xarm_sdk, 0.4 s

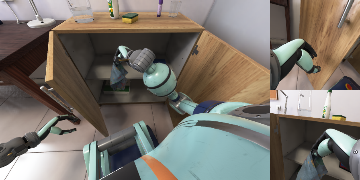R 539 -106 686, 50 40 -77, 86 -29 41, 0, tips 13 41 125, 21 51 126, 4 53 125, -12 50 121. L 392 200 467, -10 -73 -68, -97 23 -10, 36, tips 14 -22 125, 21 -72 125, 4 -73 125, -13 -73 122. Camera 114 -31 960, 58 -26 -77, -40 -92 1
right.set_servo_cartesian([538.8, -105.6, 686.4, 151.6, -29.6, 86.4])
right.set_gripper_position(0)
right.move_thumb(12.9, 41.1, 124.7)
right.move_index(21.4, 50.7, 125.8)
right.move_middle(4.3, 53.3, 125.4)
right.move_ring(-12.4, 49.6, 120.7)
left.set_servo_cartesian([392.4, 199.9, 466.7, -171.9, -46.6, -109.2])
left.set_gripper_position(318)
left.move_thumb(14.4, -21.5, 124.7)
left.move_index(20.6, -71.9, 125.3)
left.move_middle(4.4, -72.9, 125.2)
left.move_ring(-12.7, -72.7, 121.7)

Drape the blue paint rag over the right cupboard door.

right.set_servo_cartesian([538.6, -105.9, 691.2, 151.6, -29.6, 86.4])
right.set_gripper_position(4)
right.move_thumb(16.1, 57.8, 118.7)
right.move_index(20.5, 39.5, 122.0)
right.move_middle(4.6, 49.2, 123.2)
right.move_ring(-12.4, 49.4, 120.7)
left.set_servo_cartesian([392.2, 199.7, 471.2, -171.8, -46.6, -109.3])
left.set_gripper_position(320)
left.move_thumb(14.5, -21.5, 124.7)
left.move_index(20.4, -72.0, 125.3)
left.move_middle(4.3, -73.2, 125.3)
left.move_ring(-12.7, -72.5, 121.8)
